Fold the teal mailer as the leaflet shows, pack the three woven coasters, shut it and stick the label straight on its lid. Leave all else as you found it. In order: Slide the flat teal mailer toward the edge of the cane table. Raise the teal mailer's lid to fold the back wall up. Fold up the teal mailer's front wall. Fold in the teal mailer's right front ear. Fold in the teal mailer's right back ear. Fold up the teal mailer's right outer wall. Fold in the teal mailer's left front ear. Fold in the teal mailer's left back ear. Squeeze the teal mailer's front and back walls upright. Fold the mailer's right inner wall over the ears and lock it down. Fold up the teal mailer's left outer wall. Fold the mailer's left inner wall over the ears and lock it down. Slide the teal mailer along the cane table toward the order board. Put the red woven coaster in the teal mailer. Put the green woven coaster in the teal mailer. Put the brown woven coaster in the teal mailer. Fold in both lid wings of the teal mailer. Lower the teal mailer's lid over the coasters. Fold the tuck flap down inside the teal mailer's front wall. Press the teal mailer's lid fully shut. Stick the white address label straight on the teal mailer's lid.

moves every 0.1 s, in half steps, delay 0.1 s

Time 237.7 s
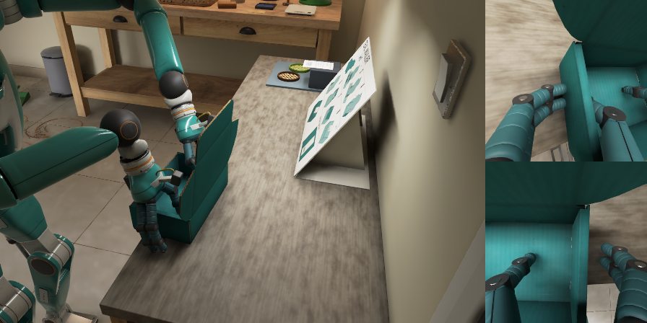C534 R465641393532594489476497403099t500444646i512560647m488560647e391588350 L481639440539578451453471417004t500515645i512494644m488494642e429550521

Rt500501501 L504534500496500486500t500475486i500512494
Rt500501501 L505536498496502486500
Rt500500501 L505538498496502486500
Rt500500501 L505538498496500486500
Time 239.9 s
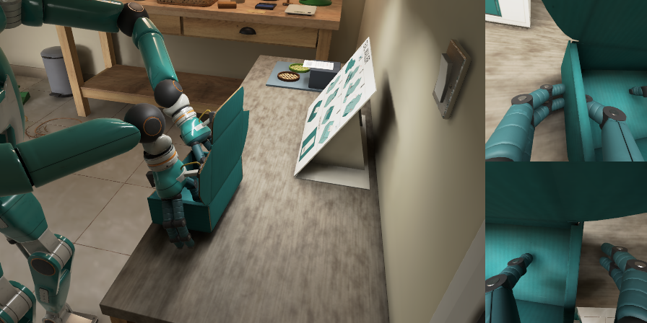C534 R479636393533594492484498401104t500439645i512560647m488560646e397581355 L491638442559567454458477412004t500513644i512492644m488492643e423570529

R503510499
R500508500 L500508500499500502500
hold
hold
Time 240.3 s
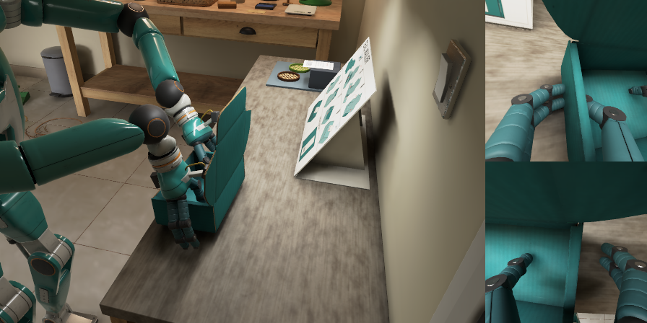C534 R480637393533594493486497401104t500439645i512560647m488560646e397581357 L492638442559567454459477412004t500513644i512492644m488492643e423570529

hold
hold
hold
R497510501 L496510500t500478489m500514494
R498512499 L496512500
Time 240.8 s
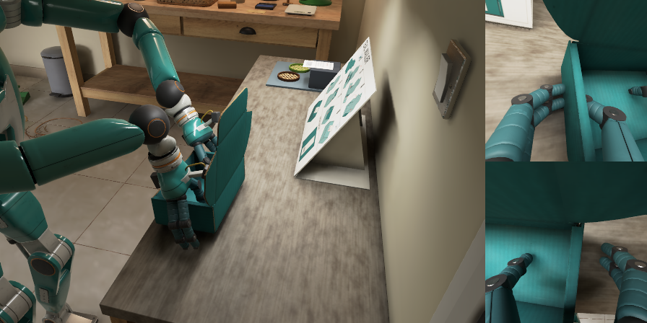C534 R480637393533594493486498401104t500439645i512560647m488560646e397581357 L492638442559567454459476412004t500513644i512492644m488492643e423570529

R498510499 L496510500
hold
L497506501
hold
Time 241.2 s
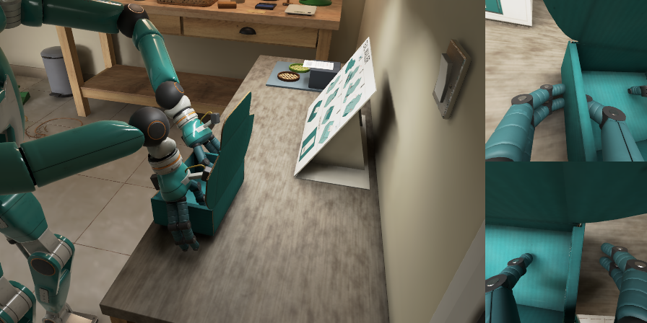C534 R480638393533594493486498401104t500439645i512560647m488560646e397581357 L491639442559567454459476412004t500513644i512492644m488492643e423570529

hold
B500501500
B500503500
R499504502 B500506500
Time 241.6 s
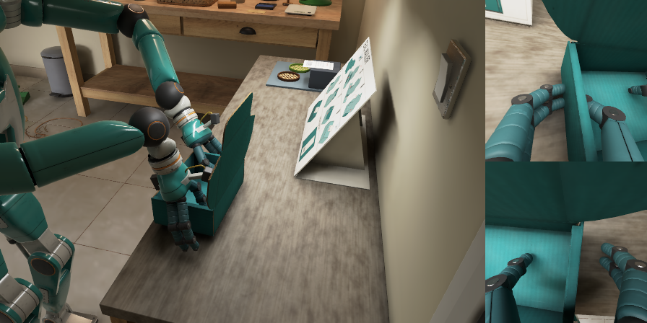C534 R480638393533594493486498401104t500439645i512560647m488560646e397581357 L491639442559567455459476412004t500513644i512492644m488492643e423571529

B500509500
B500512500
B500514500
B500516500
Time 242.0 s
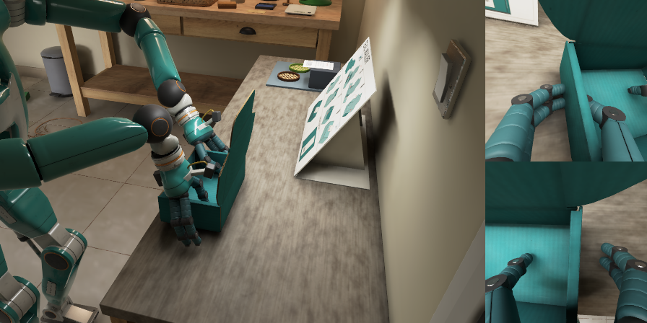C534 R481638397533594493486498401104t500439645i512560647m488560646e398581360 L492639446559567455459476412004t500513644i512492644m488493642e424571533

B500518500
B500520500
B500522500
B500525500
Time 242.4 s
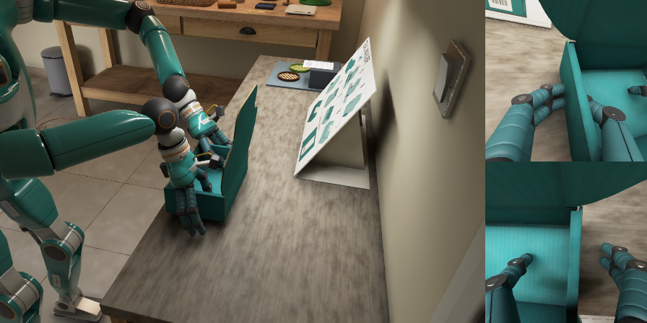C534 R483638405533594493486498401104t500439645i512560647m488560646e400581368 L494639454559567455459476412004t500513644i512492644m488493642e426571540

B500527500
B500528501
Lm500514493 B500530501
B499532500
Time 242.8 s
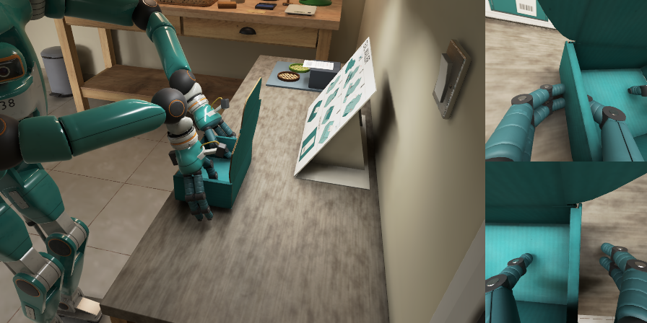C534 R486638416533594493486498401104t500439645i512560647m488560646e403581379 L497639466559567455459476412004t500514644i512492644m488493642e428571551

B499533500
B500535500
B500536500
B500537500
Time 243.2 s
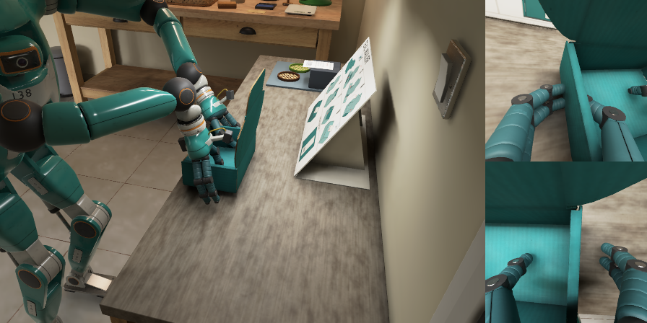C534 R489638432533594493486498401104t500439645i512560647m488560646e407581396 L500639482559567455459476412004t500514644i512492644m488493642e432571569

B500538500
B500539500
B500539500
B500540501
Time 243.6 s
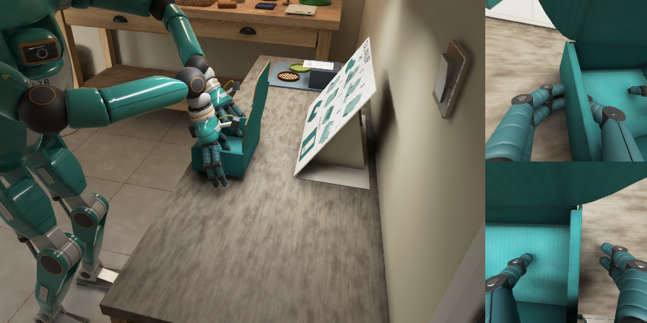C534 R493638447533594493486498401104t500439645i512560647m488560646e410581408 L504639496559567455459476412004t500514644i512492644m488493642e435571581

B500540501
B500540500
B500540500
B499541500
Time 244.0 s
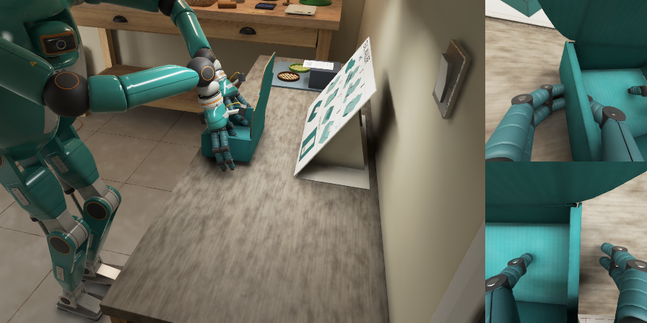C534 R497638464533594493486497401104t500439645i512560647m488560646e414581425 L508639513559567455459476412004t500514644i512492644m488493642e439571598

B499541500
B500540500
B500539500
B500538500
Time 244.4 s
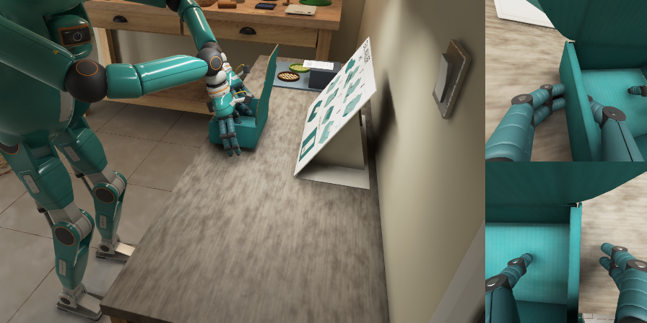C534 R501638481533594493486497401104t500439645i512560647m488560646e418581442 L512639530559567455459476412004t500514644i512492644m488493642e443571615

B500537500
B500536501
B500536501
B500535500
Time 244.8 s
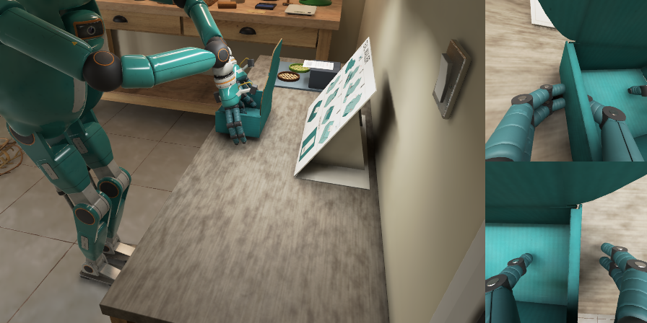C534 R505638496533594493487497401104t500439645i512560647m488560646e422581458 L516639546559567455459476412004t500514644i512492644m488493642e447571630

B500533500
B500531500
B500529500
B500527500
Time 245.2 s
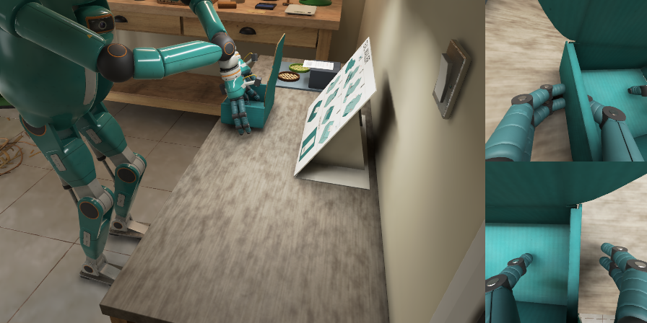C534 R508639510533594493487497401104t500439645i512560647m488560646e425581472 L519639560559567455459476412004t500514644i512492644m488493642e450571645

B499526500
B499524500
B500522500
B500519500
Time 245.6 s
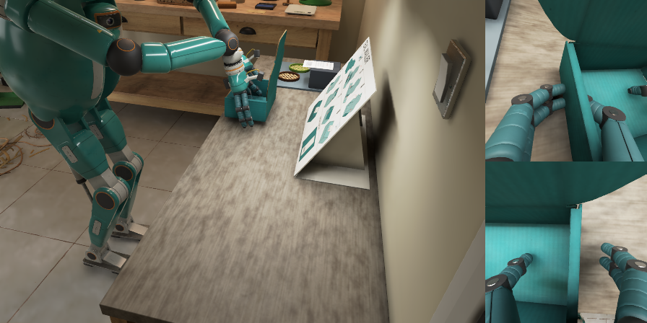C534 R511638522533594493487497401104t500439645i512560647m488560646e428581485 L522639571559567455459476412004t500514644i512492644m488493642e453571658

B500517500
B500515500
B500513500
B500510500
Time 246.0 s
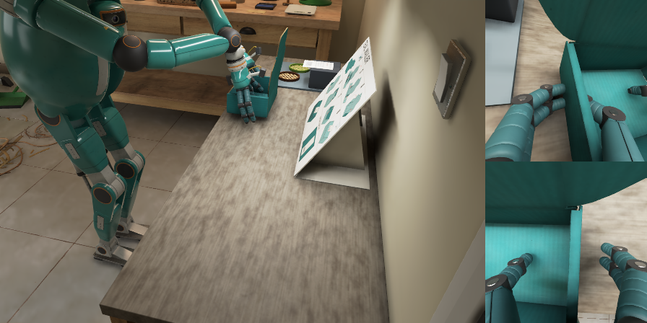C534 R512639528533594493487497401104t500439645i512560647m488560646e429581491 L523639577559567455459476412004t500514644i512492644m488493642e455571663

B500507500
B500505500
hold
hold
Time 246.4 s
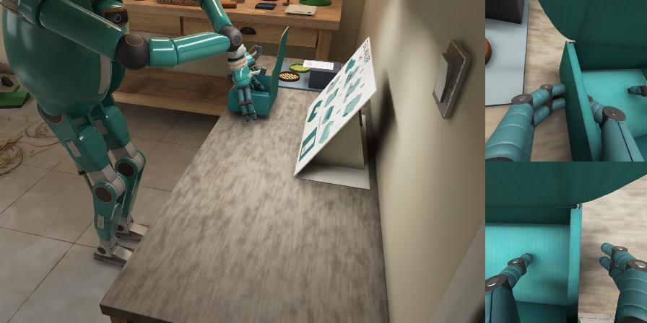C534 R513639530533594493486497401104t500439645i512560647m488560646e430581494 L524639580559567455459476412004t500514644i512492644m488493642e455571666

hold
Lt500479489m500513494
R500494500 L500500500500500500500t500490495i500507497m500507497
R497482501 Lt500501500i500499500m500501500
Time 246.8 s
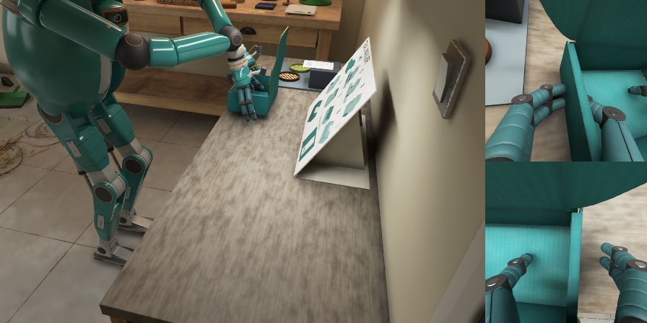C534 R513639530533594493487498401104t500439645i512560647m488560646e430581494 L524639580559567455459476412004t500514644i512492644m488493642e455571666

R485452503 L500502500501502498500t500501500i500498500m500499500
R473422504 L501502498504504497500i500499500
R469408490 L501500498509496500500t500500499i500498500m500498500
R469412474t500504500i500496500m500495500 L500498496513490505500
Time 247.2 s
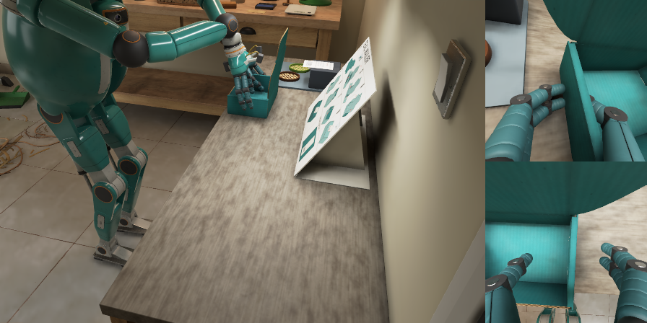C534 R508624530534594493486498401104t500439645i512560647m488560646e430576488 L524639580559569457459480411008t500517645i512490644m488492642e456570665

R469426452506500506500t500512500i500489500m500487500 L500492496516490513500t500507500i500490501m500489502
R464440435511500508500i500489500m500487500 L502486496515492519500i500491502m500488504
R447462433515500510500t500508500i500489500m500487500e461502429 L504476502512496529500t500507501i500490502m500487504
R427480441518500512500t500504500i500489500m500487500e450518428 L504466505509500534500i500492501
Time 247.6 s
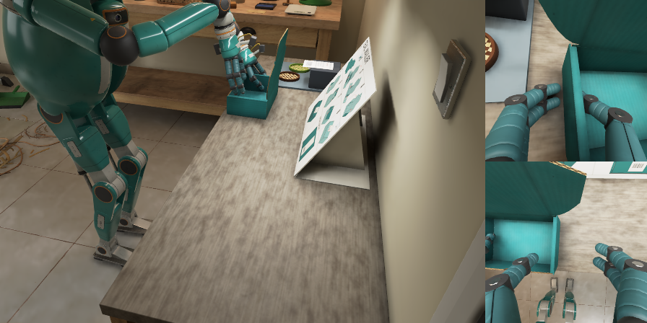C534 R501612520530595498486503401083t500450645i512551647m488548646e427572478 L524638580553578467466484407023t500522645i512482646m488482645e459566661

R416494448518502514500t500504500i500488500m500488500 L506450506510498532500t500504501i500493501m500494501
R412500453518502514500t500506500i500488500m500489500 L500446504512496529500t500504500i500494500m500496500
R410502456518502512500t500508500i500490500m500495500 L493442501515494522500t500505500i500494500m500495500
R410502456518502512500t500509500i500495500m500496500 L489442503518494517500i500496500
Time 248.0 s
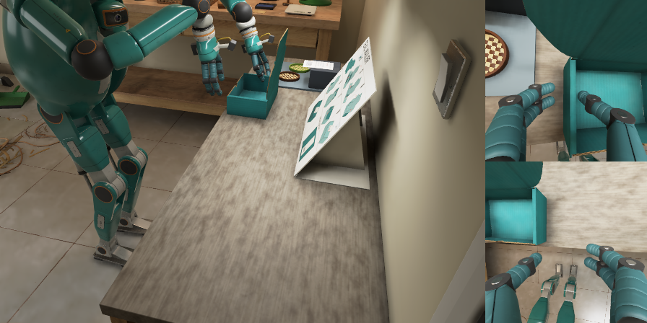C534 R483610510521597511484515402063t500455645i512537647m488534646e415576462 L524628581535590475472485405035t500527646i512474646m488475646e463554656

R411502455519500515500i500499500m500500501 L489434512517496511500t500510500i500490500m500489500
R411502455519500515500t500506499i500494499m500493499 L491428525511498508500t500517500i500483500m500482500
R412502457518500514500t500503500i500498500m500499500 L484438546509498509500t500524500i500476500m500476500
R411502459518502514500t500506499i500495499m500495499 L475454564510498512500t500524500i500473500m500473500
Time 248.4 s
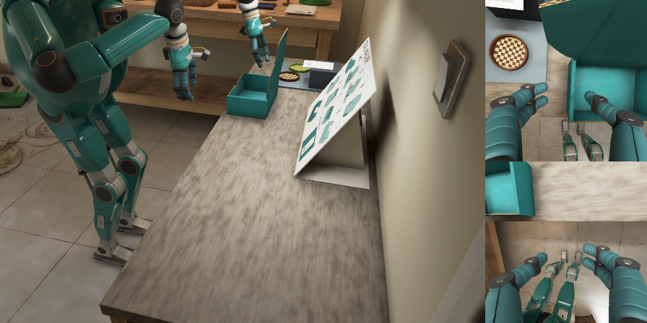C534 R463611501512596525481527405050t500464645i512532646m488530646e398579449 L521613585528595485475493403063t500541646i512461647m488461647e463545654

R412502457518502512500t500516497i500489498m500490498 L470462573510498512500t500520500i500479500m500479500
R418502458518500512500t500502500i500501500m500502500e413500467 L471462571509498509500
R448500474t500497501m500505501 L472464569509500509500
R481500492504500505500 L476470562509500509500
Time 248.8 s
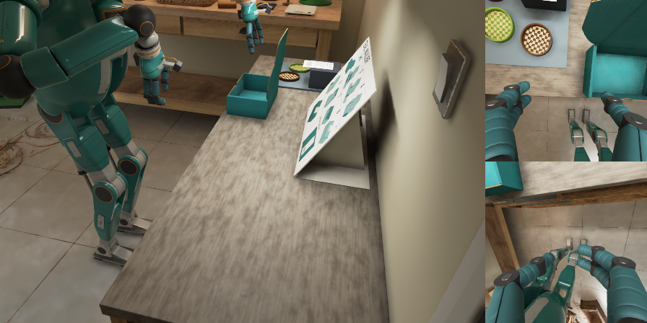C534 R445611492505593537478537410038t500472644i512527646m488527646e379579440 L514605600521597492476497403110t500564646i512437647m488437647e459539663

L486482543505498507500
L495490522503498504500
hold
hold
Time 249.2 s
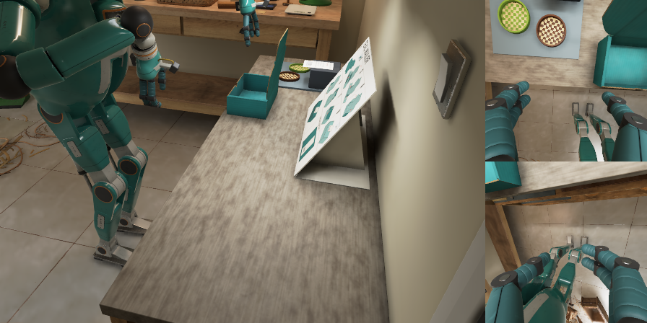C534 R444611492504592538477538410047t500467645i512531646m488531647e377579440 L512601608517598496477500403111t500565646i512436647m488436647e455536669

hold
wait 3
R501498498 L500498500
R501496498 L500496500
R501496498 L502494501e500490496
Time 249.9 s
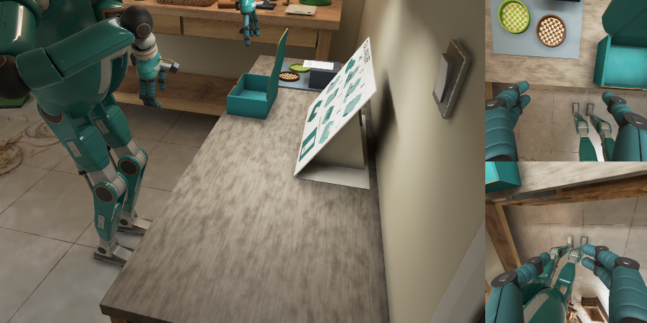C534 R444611492504592538477538410047t500467645i512531646m488532647e377579440 L512601608517598496477500403111t500565646i512436647m488436647e455536669

hold
R500498500
hold
hold
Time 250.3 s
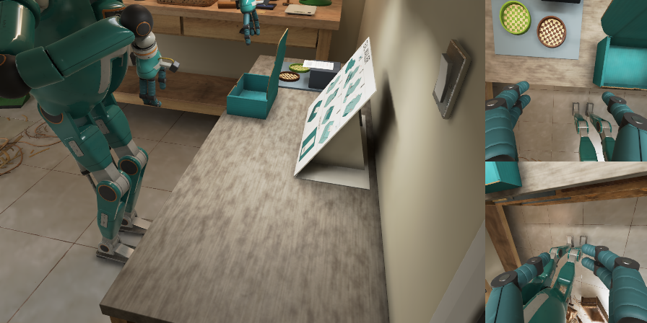C534 R444610492504593538477538410047t500467645i512531646m488532647e377578440 L512600608517598496477500403111t500565646i512436647m488436647e455534669

B504501500
B514505500
L503502499 B527509500
B539513499
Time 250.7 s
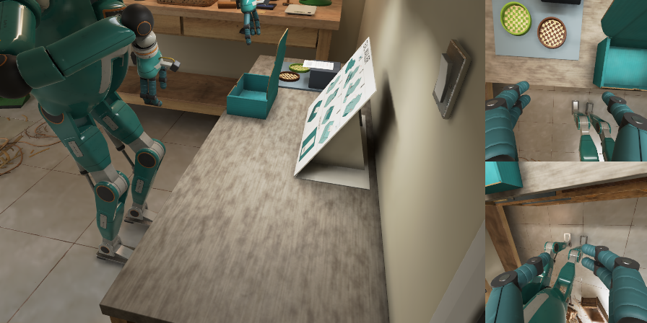C534 R447610492504592538477538410047t500467645i512531646m488532647e383578440 L515599608518598496477500403111t500565646i512436647m488436647e461534669

B548515499
B555518499
B559519500
B560520500
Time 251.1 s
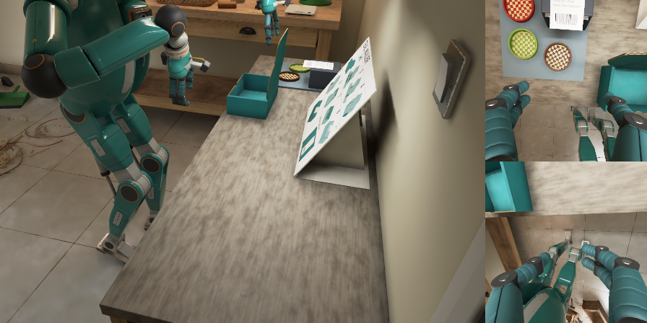C534 R467610493504592538477538410047t500467645i512531646m488532647e400578442 L534600609517598496477500403111t500565646i512436647m488436647e478534670

B558519499
B554517499
B546515499
B536512500
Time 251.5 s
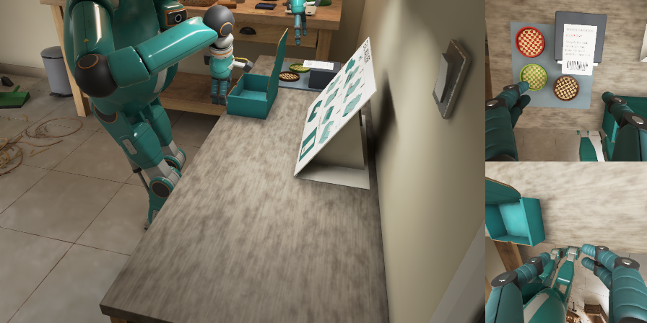C534 R494610495504593538477537410047t500467645i512531646m488532647e426578444 L561601611517598496477500403111t500565646i512436647m488436647e505534672

B524508500
B511503500
hold
hold
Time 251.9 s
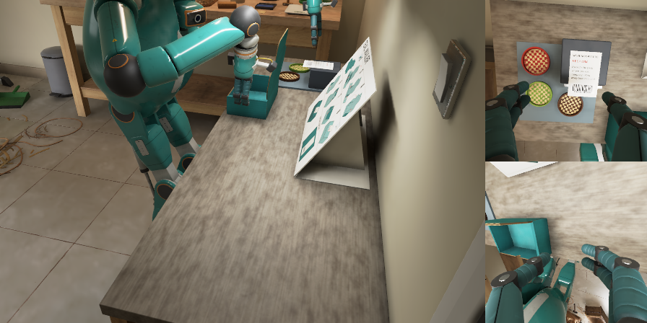C534 R506610496503593538477537410047t500467645i512531646m488532647e438578444 L574601612517598496477500403111t500565646i512436647m488436647e517534673

R497500501
hold
hold
hold
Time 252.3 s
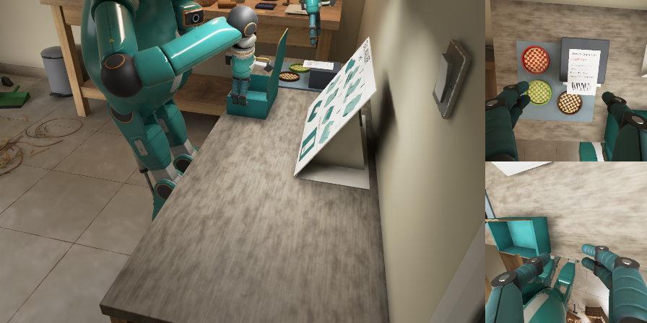C534 R505610496504593538477538410047t500467645i512531646m488532647e437578444 L573600612517598496477500403111t500565646i512436647m488436647e516534673

hold
L520512522503514504500t500496500i500504500m500504500
L543528543504528509500t500492501i500505501m500505501
L550536551505534512500t500497500i500502500m500502500
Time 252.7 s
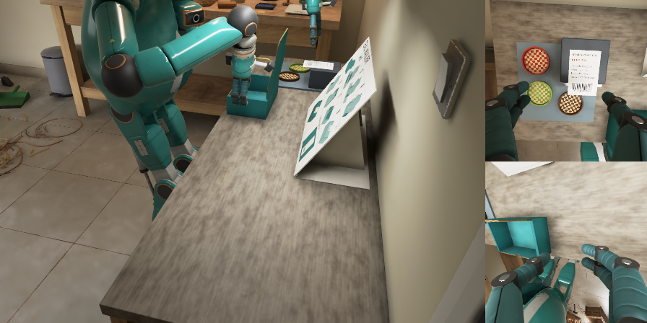C534 R505610496504592538477538410047t500467645i512531646m488532647e437578444 L574601613516599496473500404110t500564646i512437647m488437647e517535673

L551530550506536510500t500494501i500504501m500504501
L548530551507536508500t500484501i500512501m500512501
L549530549506536510500t500499500i500501500m500501500
L547530548506534510500t500492500i500507500m500507500
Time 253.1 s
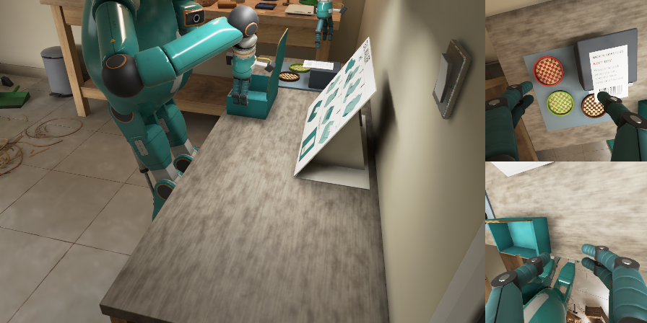C534 R505610496504593538477538410047t500467645i512531646m488532647e437578444 L585608624507600497449501414093t500554647i512444648m488443648e520541669

L544526541505530507500t500511498i500494498m500494498
L528518529504520505500
L513508514504510502500
L504502505i500497500m500497500
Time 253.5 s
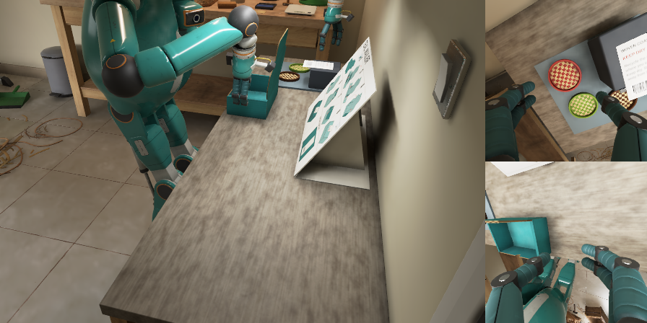C534 R505610496504593538477538410047t500467645i512531646m488532647e437578444 L593614633500600499432499427100t500559646i512442647m488442647e524547659

Lt500501500
hold
hold
L502526501
L502552501
